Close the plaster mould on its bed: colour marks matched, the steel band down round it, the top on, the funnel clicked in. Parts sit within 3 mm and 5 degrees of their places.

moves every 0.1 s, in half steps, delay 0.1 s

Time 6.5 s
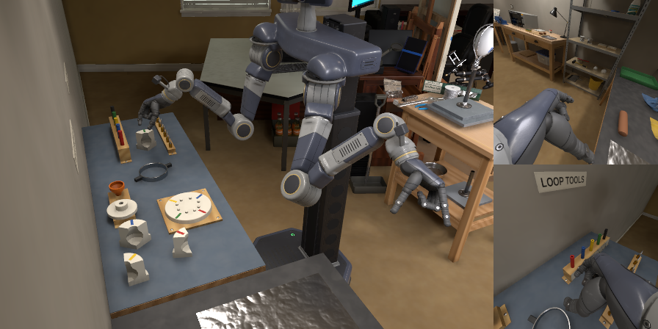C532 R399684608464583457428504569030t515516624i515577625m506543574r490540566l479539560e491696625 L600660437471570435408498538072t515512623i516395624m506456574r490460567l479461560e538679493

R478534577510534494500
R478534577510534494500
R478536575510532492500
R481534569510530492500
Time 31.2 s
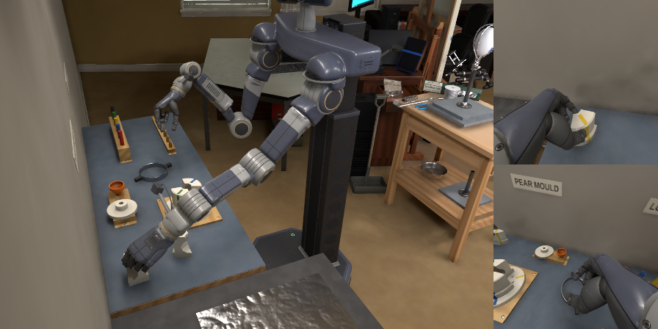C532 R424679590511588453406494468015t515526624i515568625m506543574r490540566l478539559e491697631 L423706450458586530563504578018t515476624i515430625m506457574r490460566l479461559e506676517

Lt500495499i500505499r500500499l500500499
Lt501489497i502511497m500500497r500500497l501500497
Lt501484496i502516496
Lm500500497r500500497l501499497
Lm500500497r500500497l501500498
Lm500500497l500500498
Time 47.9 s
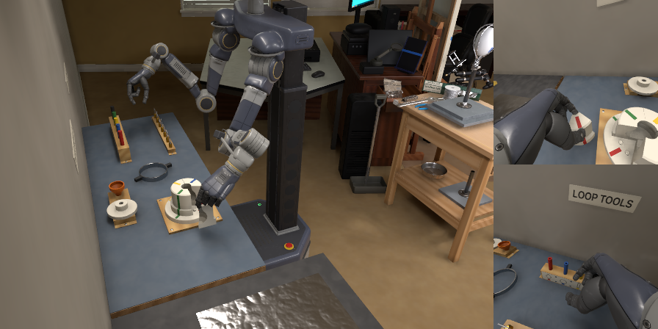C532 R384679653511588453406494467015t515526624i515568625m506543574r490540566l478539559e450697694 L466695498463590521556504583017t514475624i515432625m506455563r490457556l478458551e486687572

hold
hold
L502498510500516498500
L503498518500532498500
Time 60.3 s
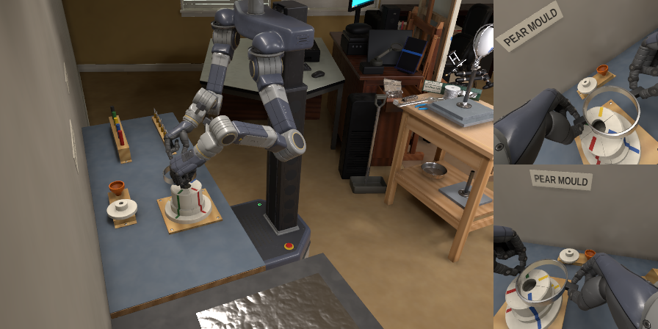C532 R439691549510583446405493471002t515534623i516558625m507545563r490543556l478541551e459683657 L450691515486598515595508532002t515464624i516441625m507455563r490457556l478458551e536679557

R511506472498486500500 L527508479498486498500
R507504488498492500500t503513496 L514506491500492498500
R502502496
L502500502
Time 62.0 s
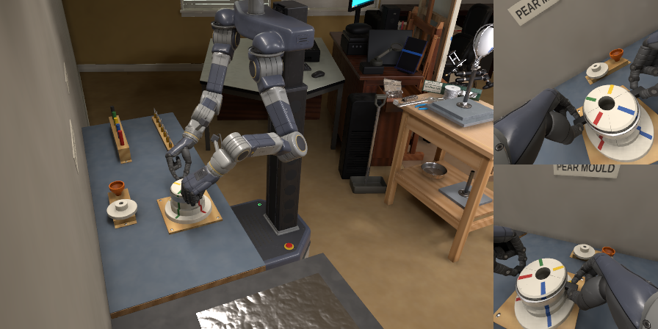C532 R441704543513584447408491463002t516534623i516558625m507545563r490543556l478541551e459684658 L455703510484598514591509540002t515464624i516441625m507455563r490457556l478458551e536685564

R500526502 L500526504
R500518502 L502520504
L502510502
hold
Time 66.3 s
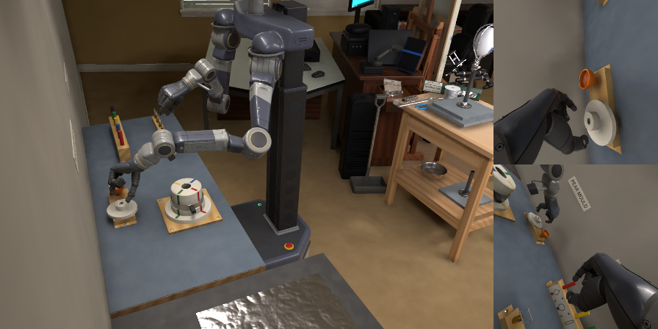C532 R416678623447584494448462423012t515528625i515565626m507544574r490540566l479539559e465701698 L394705521470583452587504451035t515488624i515419625m506457574r490460566l478461559e505673549

L502510502
L502522502
L502528502
L502526502t500496500i500504500
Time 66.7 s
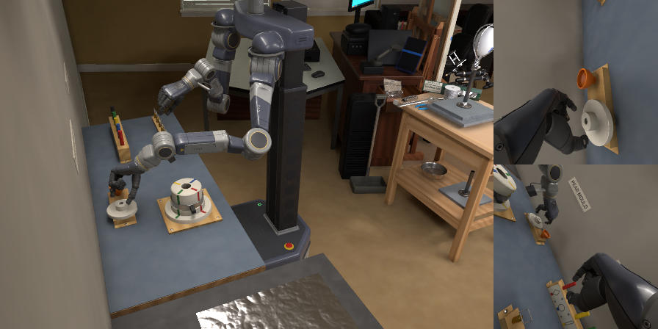C532 R416678623447584494448462423012t515528625i515565626m507544574r490540566l479539559e465701698 L394709521470583452587504451035t515488624i515419625m506457574r490460566l478461559e505675550

L500520502t500495500
L500510502t500496500
L502504502t500495500i500504500
Lt501490499i501510499m500500497r500500498l501499498
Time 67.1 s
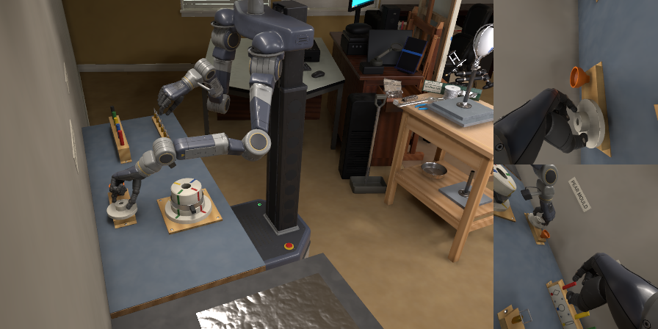C532 R416678623447584494448462423012t515528625i515565626m507544574r490540566l479539559e465701698 L394713521470583452587504451029t515484624i515423625m506457574r490460566l478461559e505676551

Lt500498500i500503500m500499500r500500501l501500500
Lt500499500i500499500m500500501r500500501
Lt500497500i500503500m500500501r500500501l500500501
Lt500490499i501510499m500500497r500500497l500499498
Lt500486497i501516497m500500497l500500497
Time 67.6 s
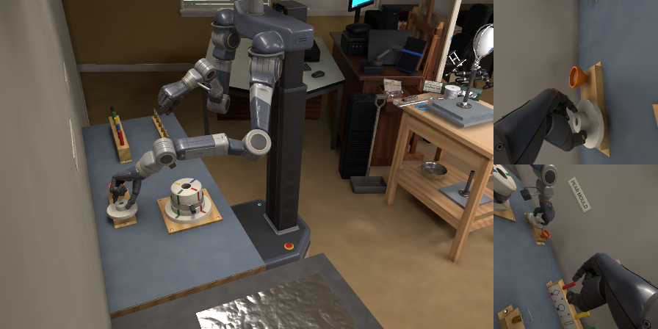C532 R416678623447584494448462423012t515528625i515565626m507544574r490540566l479539559e465701698 L394713521470583452587504451022t516479624i516427625m506456574r490460566l479461559e505676551

Li501514497m500500497r500500497l501500497
Lt501484497i502516497m500500497r500500497l501499498
Lm500500497r500500497l501499498
Lm500500497r500500497l500500498
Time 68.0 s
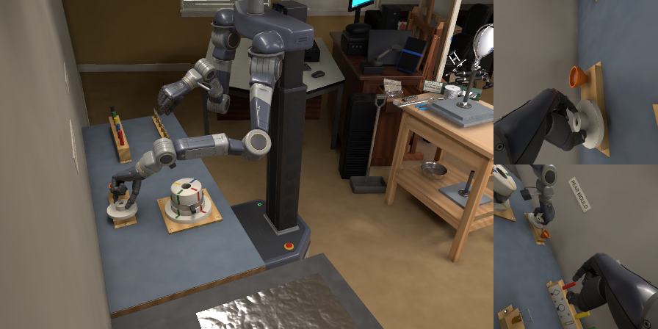C532 R416678623447584494448462423012t515528625i515565626m507544574r490540566l479539559e465701698 L394713521470583452587504451020t515478624i516429625m506456569r490460562l479460556e505676551

Li501515496m500500497r500500497l500500498
L500496504
L500488504m500500497r500499497l500499498e500492492
L502476502e502488490
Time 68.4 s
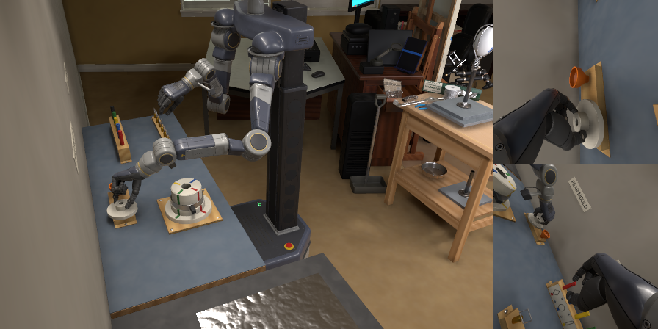C532 R416678623447584494448462423012t515528625i515565626m507544574r490540566l479539559e465701698 L394713521470583453587504451020t515478624i515429625m506456566r490460559l479460553e505676551

L510460502e506488490
L522446505m500499498r499499499l500499499e515490489
R502500504 L544436506e533494489
L564432509e548496492
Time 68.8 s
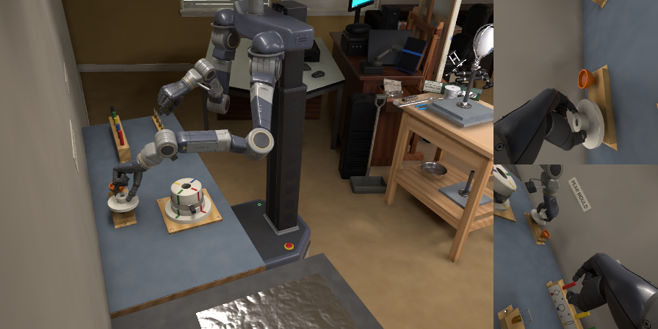C532 R416679623447585494448462423012t515528625i515565626m507544574r490540566l479539559e465701698 L397704522470583452587504451021t515478624i515429625m506456563r490459557l478459552e507674549

L578436510r500498499e558500499
L586444512e562504505
L590452512e566506511
L592460512e565508515
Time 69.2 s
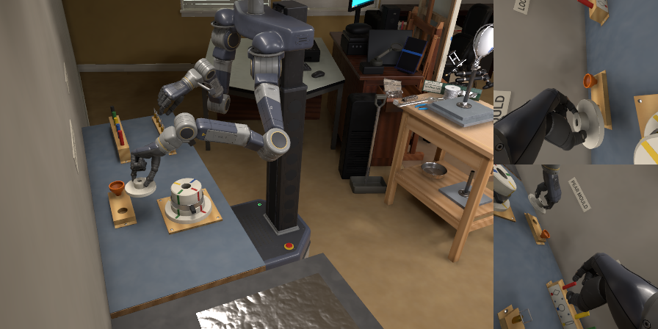C532 R416678623447584494448462423012t515528625i515565626m507544574r490540566l479539559e465701698 L414691523469582452587504451021t515478624i515429625m506455563r490457556l478458551e520674549

L594466512e567510521
L596472512e565512529
L595482514e564516539
L589494514e558520545
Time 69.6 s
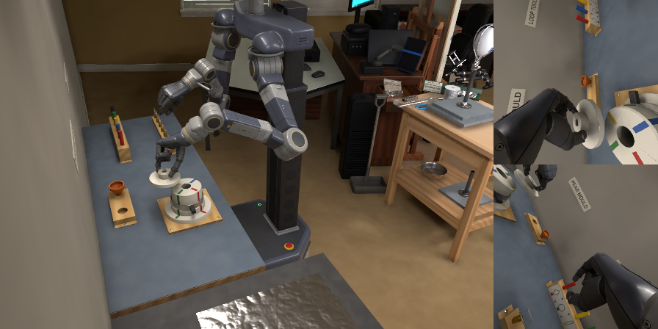C532 R416678623447584494448462423012t515528625i515565626m507544574r490540566l479539559e465701698 L435684526469582452587504451021t515478624i515429625m506455563r490457556l478458551e535676554

L568510509e542520544
L544522506e526520539
L522522505e513516527
L508516504e505510514
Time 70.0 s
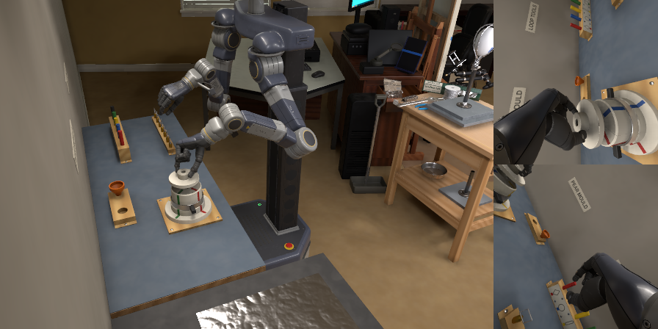C532 R416678623447584494448462423012t515528625i515565626m507544574r490540566l479539559e465701698 L448687527469582452587504451021t515478624i515429625m506455563r490457556l478458551e545681564

hold
L502500502
hold
hold
L502502502500500496500
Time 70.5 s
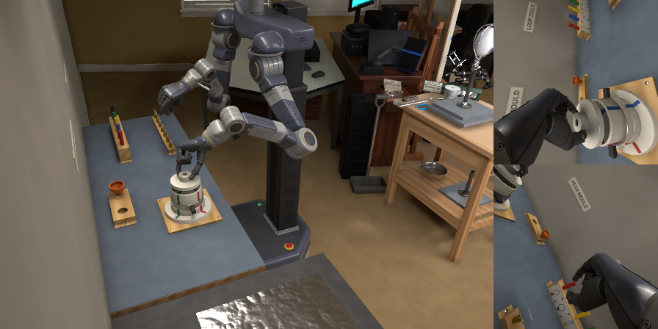C532 R416678623447584494448462423012t515528625i515565626m507544574r490540566l479539559e465701698 L448689527470583452587504451021t515478624i515429625m506455563r490457556l478458551e545682566

L502504500500500494500
L500508500
L500510502500500498500
L502510502
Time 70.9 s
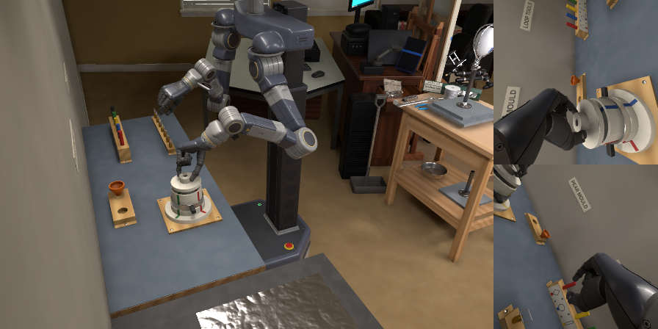C532 R416678623447584494448462423012t515528625i515565626m507544574r490540566l479539559e465701698 L448690527472583453587502451021t515478624i515429625m506455563r490457556l478458551e545682565

L502508502
L502504502
hold
hold
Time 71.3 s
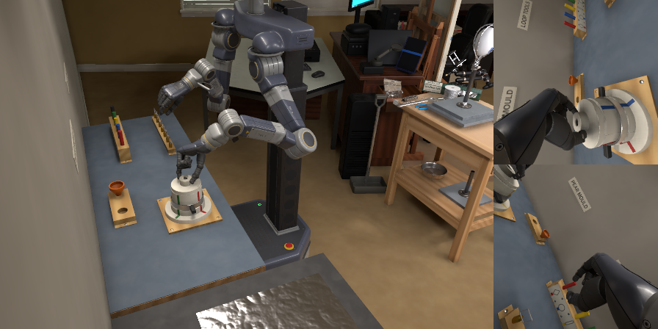C532 R416678623447584494448462423012t515528625i515565626m507544574r490540566l479539559e465701698 L448692527472584453587501451021t515478624i515429625m506455563r490457556l478458551e545683566

Lt501488497i502511498
L502496502t500496499i500504499
Lt500501500i500499500
L502494502t500502500i500498500
Lt500503500i500497500
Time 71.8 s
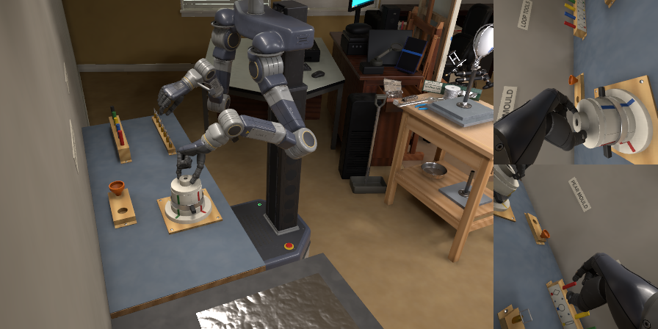C532 R416678623447584494448462423012t515528625i515565626m507544574r490540566l479539559e465701698 L448692527472584453587501451023t516479624i515427625m506455563r490457556l478458551e545682566

Lt500504500i500496500
Lt500505500i500495500m500501505r500502503l501502502
Li500497500m500502507r500503504l501503503
L500496504m500502508r500501505l500502505
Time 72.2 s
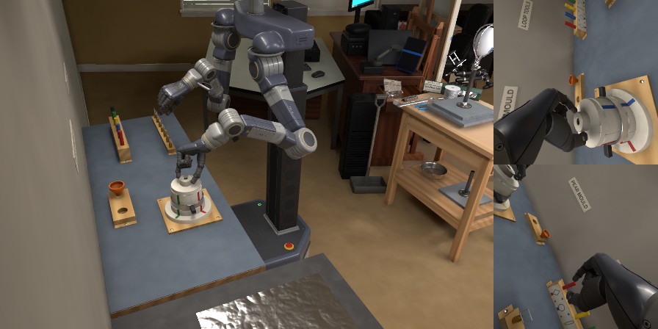C532 R416678623447584494448462423012t515528625i515565626m507544574r490540566l479539559e465701698 L449692527472584453587501451029t515483624i515423625m506456564r490457557l478459552e545682566

L500480504m500500506r500501503
L494462504t499503500i500496500m500499504r500500502l500500503
L465460512498504500500t499508500i500491500m500499503r500500502
L435468521498508500500t500508500r500500502l501500502
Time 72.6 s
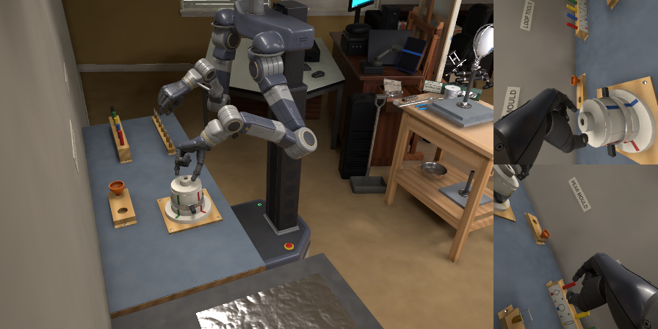C532 R416678623447584494448462423012t515528625i515565626m507544574r490540566l479539559e465701698 L448688527473584453587501451032t515486624i515421625m506457572r490460561l478461556e544680563

L417484526498510500500r500500502e446472447
L409502528498510500500r500500502l501500502e440478457
L409514530500510502500r500500502e435488469
L409520528500510502500r500500502l500500501
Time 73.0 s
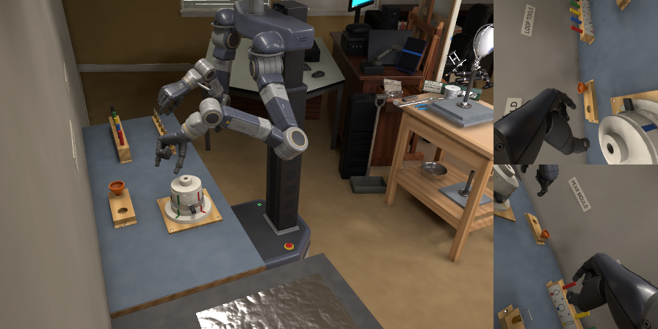C532 R416679623447584494448462423012t515528625i515565626m507544574r490540566l479539559e465701698 L430684532470583454584500445043t515493624i515413625m506456574r490459564l479461559e533675552

L411524528498510502500
L411526528498510502500
L413530528498510502500
L413532526498510502500
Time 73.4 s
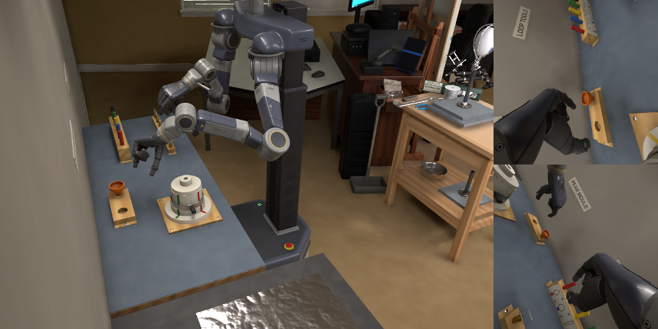C532 R416678623447584494448462423012t515528625i515565626m507544574r490540566l479539559e464701698 L410690537466583456579500439044t515494624i515413625m506456574r490459566l479461560e518673547

L417534524498510502500
L425536523498508502500e438488503
L443534517498506500500
L461528514500506500500
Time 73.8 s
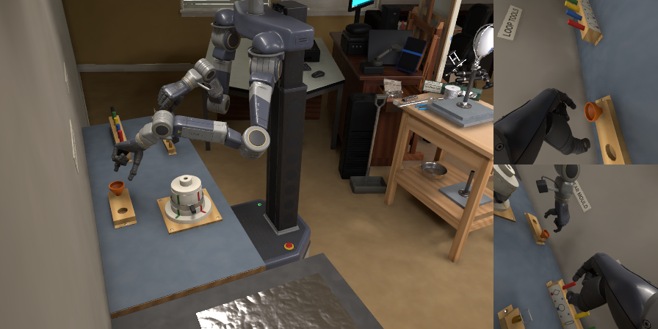C532 R416678623447584494448462423012t515528625i515565626m507544574r490540566l479539559e465701698 L391697542463583458575500434044t515494624i515413625m506456574r490459566l479461560e503671547

L478520509500504502500
L492512504
L500506502
hold
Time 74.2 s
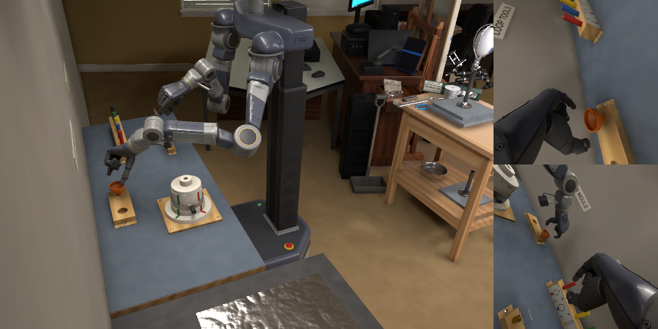C532 R416678623447584494448462423012t515528625i515565626m507544574r490540566l479539559e465701698 L385703544462583459573500432044t515494624i515413625m506456574r490459566l479461560e498671549

hold
hold
L502510502
L504522504
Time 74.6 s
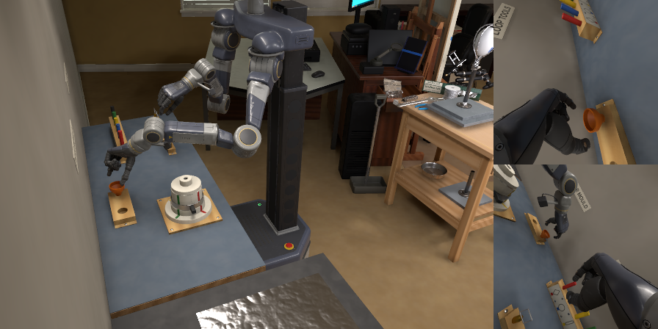C532 R416678623447584494448462423012t515528625i515565626m507544574r490540566l479539559e465701698 L385703544461582459573500432044t515494624i515413625m506456574r490459566l479461560e498671549

L504528504
L504526504t499496500i500504500
L504520504
L502510504500502500500t500496500i500504500
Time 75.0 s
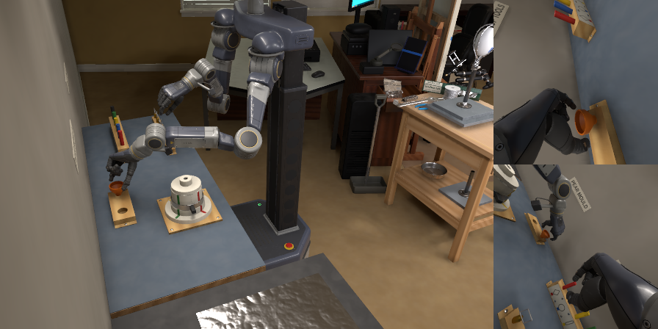C532 R416678623447584494448462423012t515528625i515565626m507544574r490540566l479539559e465701698 L385709545461582459573500432041t515492624i515415625m506456574r490459566l479461560e498673551

L502504502t500496500i500505500
Lt500499500i500501500
Lt500497500i500504500
Li500504500
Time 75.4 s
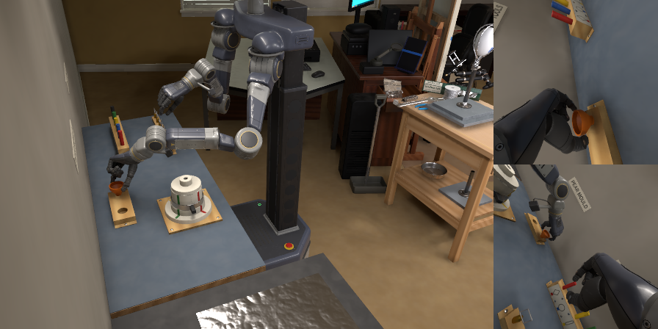C532 R416678623447584494448462423012t515528625i515565626m507544574r490540566l479539559e465701698 L385710545461583459572500431035t515488624i515419625m506456574r490459566l479461560e499674551

Lt500496500i500505500
Lt500496500i500505500
Lt501500500i500501500
Lt501496500i501505500m500500499
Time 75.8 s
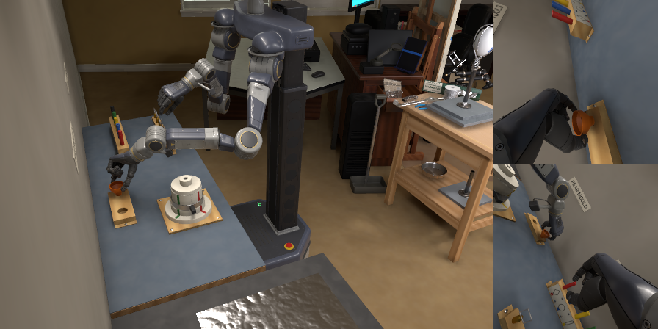C532 R416678623447584494448462423012t515528625i515565626m507544574r490540566l479539559e465701698 L385710545461583459572500431032t515486625i515423625m506456574r490459566l479461560e499674551

Lt501490499i501510499m500500497r500500497l500500498
Lt500486498i501513498l501500497
Lt500487498i501512498m500500497r500500497
Lt500486498i501514497m500500497r500500497l501499497
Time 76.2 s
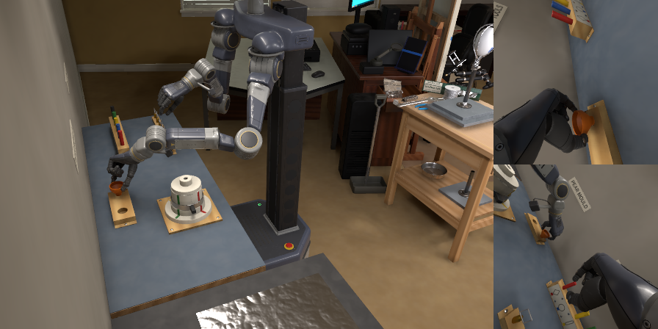C532 R416678623447584494448462423012t515528625i515565626m507544574r490540566l479539559e465701698 L385710545461583459572500431030t515485624i515424625m506456571r490459563l479461557e499674551

Lm500500497r500500497
Lm500500497l500500498
L500496502i502514498m500500497r500500497l500500498
L500488502
L502478502m500500497r500499497l500499498
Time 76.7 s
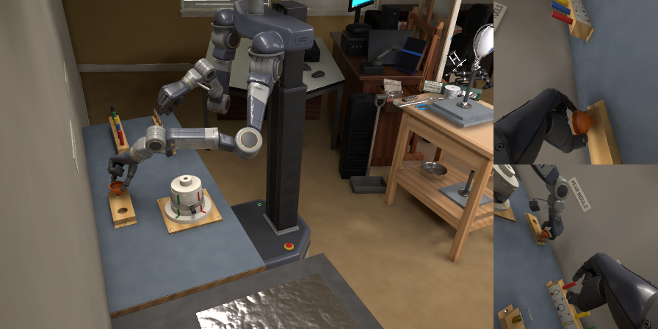C532 R416678623447584494448462423012t515528625i515565626m507544574r490540566l479539559e465701698 L385710545461583459572500431030t515485624i515424625m506456567r490460560l479461554e499674551

L508466502
L518454499
L540446492m500499498r499499499l500499499e529486481
L563442485
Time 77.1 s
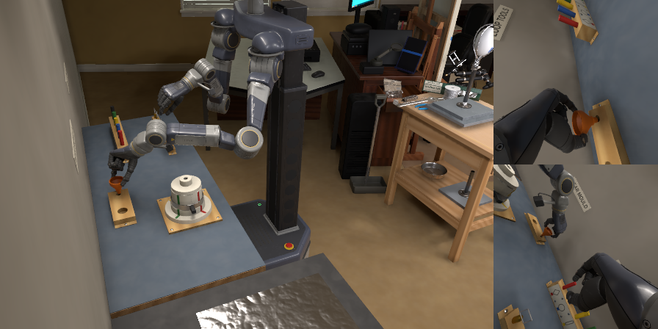C532 R416679623447584494448462423012t515528625i515565626m507544574r490540566l479539559e465701698 L387704544461582459572500431030t515485624i515424625m506456564r490459557l479460552e500672549

L579442482498500500500
L583444480t501486498r500499499l500499499
L585446480500500498500
L587448478
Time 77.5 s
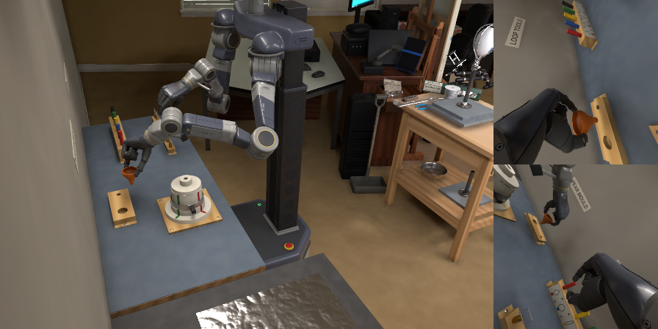C532 R416678623447584494448462423012t515528625i515565626m507544574r490540566l479539559e465701698 L403691540461582458573500431030t515485624i515424625m506455563r490458556l478458551e512672547

L589450478e562488495
L589452478500500498500
L591456476498500498500
L591460476
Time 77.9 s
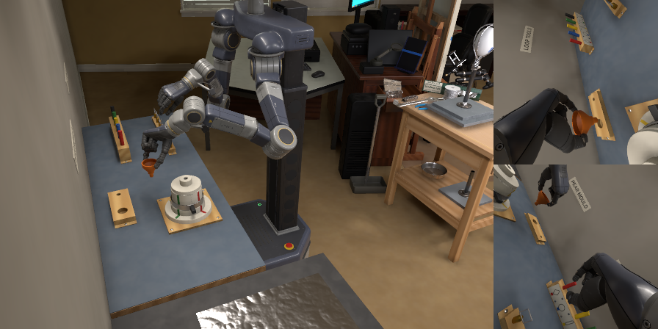C532 R416679623447585494448462423012t515528625i515565626m507544574r490540566l479539559e465701698 L422680535462582458573499431030t515485624i515424625m506455563r490457556l478458551e526670546

L591466478500500498500
L589474480e557496519
L573492483e547502522
L551508486e533510522
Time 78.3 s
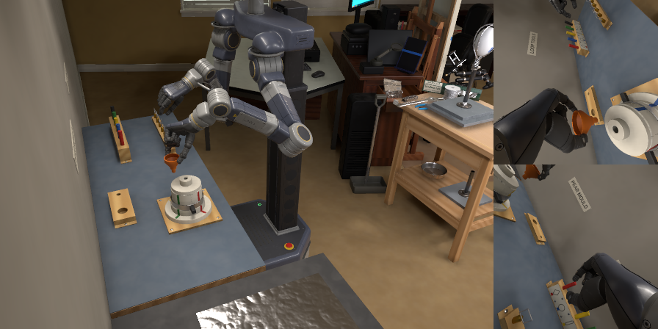C532 R416678623447584494448462423012t515528625i515565626m507544574r490540566l479539559e465701698 L442673530462582457573498431030t515485624i515424625m506455563r490457556l478458551e540670550

L526514493
L510514498
hold
hold
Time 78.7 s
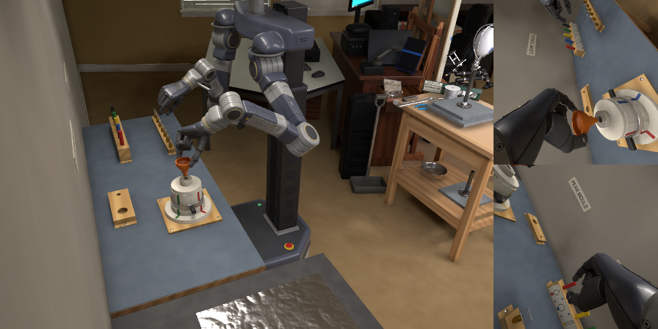C532 R416679623447585494448462423012t515528625i515565626m507544574r490540566l479539559e465701698 L449676528462582458572498431030t515485624i515424625m506455563r490457556l478458551e544672554

L502498504
hold
L502500502
L502506502
L502512502500500498500
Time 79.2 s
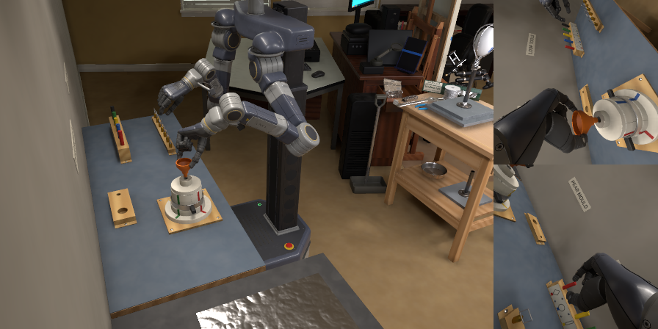C532 R416678623447584494448462423012t515528625i515565626m507544574r490540566l479539559e465701698 L449677528462582458573498431030t515485624i515424625m506455563r490457556l478458551e544672554

L500516502
L500516502
L502514502
L502512502
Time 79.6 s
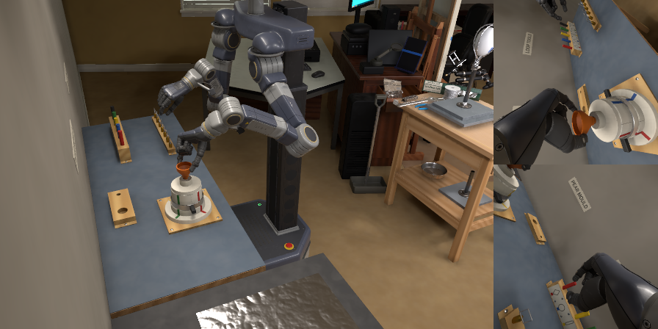C532 R416678623447584494448462423012t515528625i515565626m507544574r490540566l479539559e465701698 L449680528463583458572497431030t515485624i515424625m506455563r490457556l478458551e544674556

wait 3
Lt501493499i501507499
L502498502t500501500i500501500
L502496502t500501500i500498500
Lt500503500i500497500
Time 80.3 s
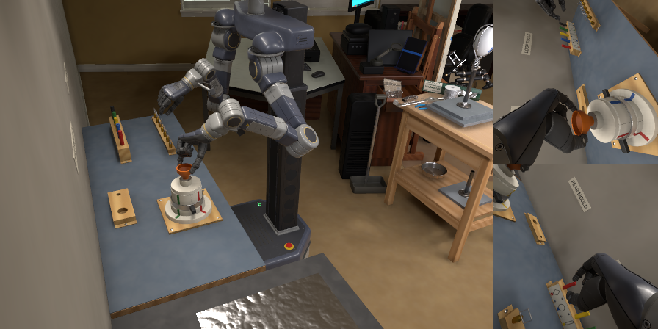C532 R416679623447584494448462423012t515528625i515565626m507544574r490540566l479539559e465701698 L449682528463583458572497431031t515486624i515424625m506455563r490457556l478458551e544675557

Lt500503500i500497500
Lt500506500i500494500m500501503r500501502l500501501
Lt500503500m500501506r500503503l501502505
L500498504r500502506l500501503
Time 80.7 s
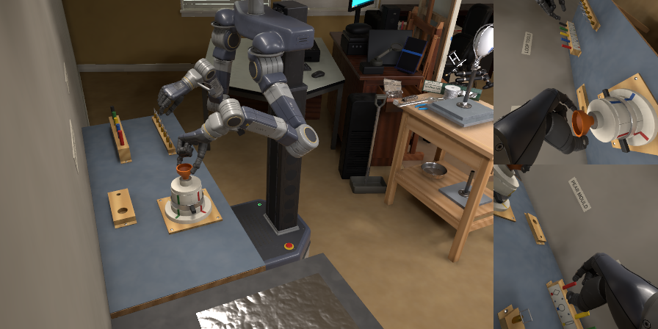C532 R416678623447584494448462423012t515528625i515565626m507544574r490540566l479539559e465701698 L449681527463583458573497431037t515489624i515419625m506456563r490458556l478458551e544675557

L500494504m500500506r500501504l501502506
L498478504502500498500m500500506
L496464506504500494500r500500502
L490468510511498486500r500500502l500500502
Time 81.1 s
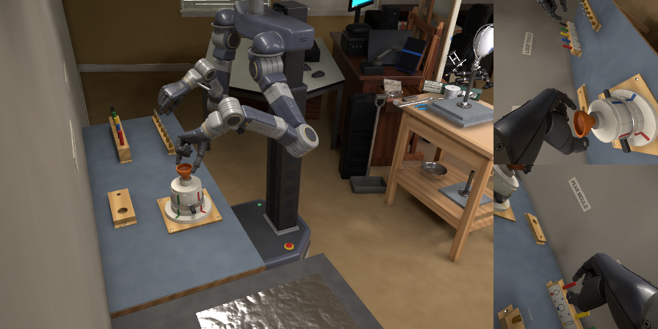C532 R416678623447584494448462423012t515528625i515565626m507544574r490540566l479539559e465701698 L449679528464583458573497431040t515491624i515416625m506457571r490460562l478461557e544674555

L481482511519498479500m500500501r500500502
L477492513523498473500r500500502e458444448
L475498513523498471500r500500502
L477502513521498473500r500500502
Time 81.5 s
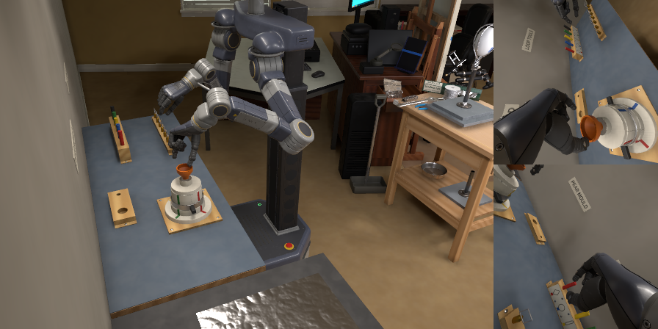C532 R416678623447584494448462423012t515528625i515565626m507544574r490540566l479539559e465701698 L446676530477592469573495432040t515491624i515416625m506457574r490460564l478461559e537663545

L479506513519498475500
L485518511515500481500
L492532508509500488500
L498538506
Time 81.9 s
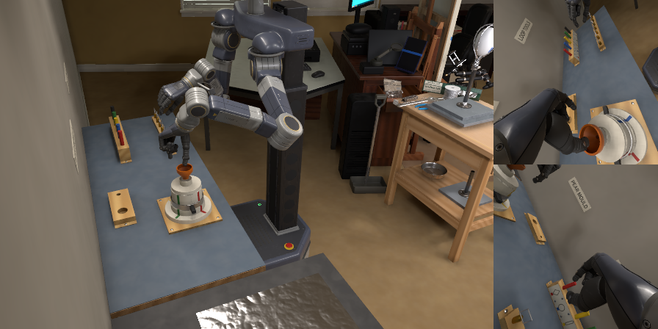C532 R416679623447584494448462423012t515528625i515565626m507544574r490540566l479539559e465701698 L442679533496599484572492431040t515491624i515416625m506457574r490460566l478461559e526657539

L500536502
L502526502500500500500
L502518502
L500514502e504502502
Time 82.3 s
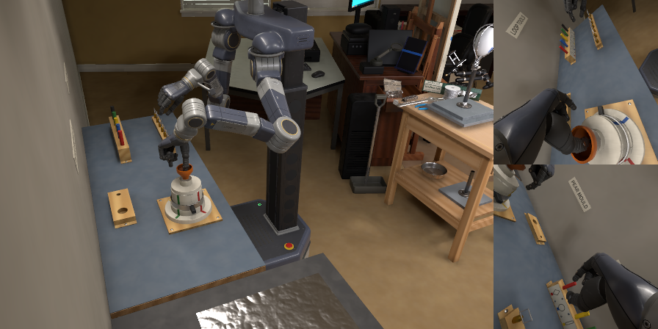C532 R416678623447584494448462423012t515528625i515565626m507544574r490540566l479539559e465701698 L441686533498599485572492431040t515491624i515416625m506457574r490460566l478461559e527661541

L500514502
L502516502
L502522500
L502526498t502499500
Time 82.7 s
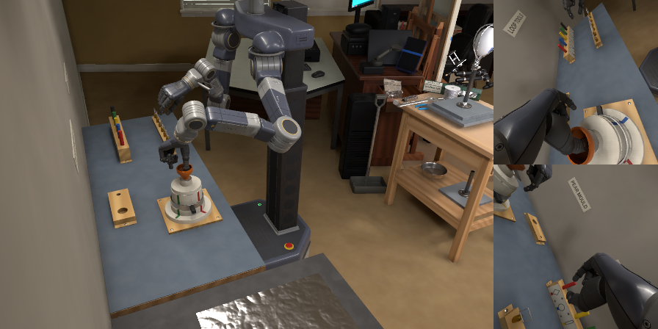C532 R416678623447584494448462423012t515528625i515565626m507544574r490540566l479539559e465701698 L441688533498599484572491432041t514492624i515416625m506457574r490460566l478461559e527661541

L502528496
Lt503497501
Lt504497502
L502526494t505496502
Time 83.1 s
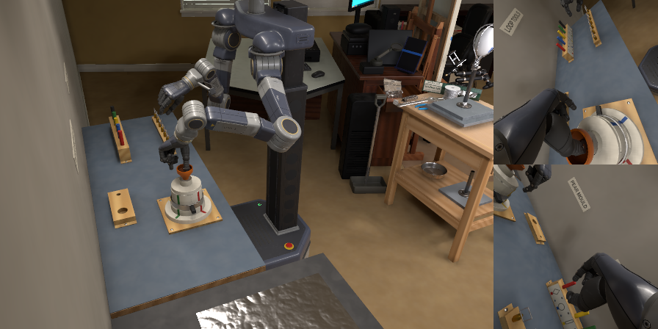C532 R416678624447584494448462423012t515528625i515565626m507544574r490540566l479539559e465701698 L441688534498598483572489432042t512493623i515416625m506457574r490460566l478461559e527661541

L502526494
L502524494t506495501
L502514494
L502500494t507494501
